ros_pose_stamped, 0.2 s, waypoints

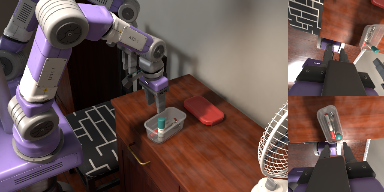R 409 -219 163, 12 3 -99, 12 -99 -2, 45. L 426 -1 191, -5 -1 -100, 10 -100 1, 27. Camera -50 -945 801, 41 71 -57, 87 -50 -1
right_pose: {position: {x: 0.4091, y: -0.2192, z: 0.1633}, orientation: {x: -0.996, y: -0.060, z: -0.062, w: 0.011}}
right_gripper: {position: 0.0447}
left_pose: {position: {x: 0.4261, y: -0.0005, z: 0.1913}, orientation: {x: 0.999, y: 0.049, z: -0.024, w: 0.006}}
left_gripper: {position: 0.0265}

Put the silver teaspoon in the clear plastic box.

right_pose: {position: {x: 0.3793, y: -0.2279, z: 0.1707}, orientation: {x: -0.996, y: -0.059, z: -0.058, w: 0.011}}
right_gripper: {position: 0.0655}
left_pose: {position: {x: 0.4263, y: -0.0005, z: 0.1913}, orientation: {x: 0.999, y: 0.049, z: -0.024, w: 0.006}}
